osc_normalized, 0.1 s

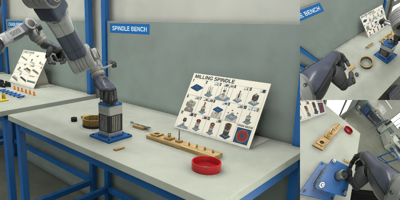R 478 -30 1008, 0 0 -100, -10 -100 0, 0, tips 17 36 105, 20 55 108, 7 44 63, -10 42 57, -22 41 51. L 463 352 1152, -8 -33 -94, -97 25 -1, 8, tips 18 -30 106, 18 -64 108, 6 -43 74, -10 -40 66, -21 -39 59. Base. Camera -478 -1222 1382, 70 68 -22, 70 -71 1

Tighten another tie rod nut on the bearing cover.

[0.000, 0.000, 0.000, 0.000, 0.000, 0.000, 1.00, -0.003, -0.007, 0.000, -0.001, 0.014, 0.001, 0.000, 0.000, 0.000, 0.000, 0.000, 0.000, 0.000, 0.000, 0.000, 0.000, 0.000, 0.000, 0.000, 0.000, 0.000, 0.82, 0.000, 0.000, 0.000, 0.000, 0.000, 0.000, 0.000, 0.000, 0.000, 0.000, 0.000, 0.000, 0.000, 0.000, 0.000, 0.000, 0.000, 0.000]
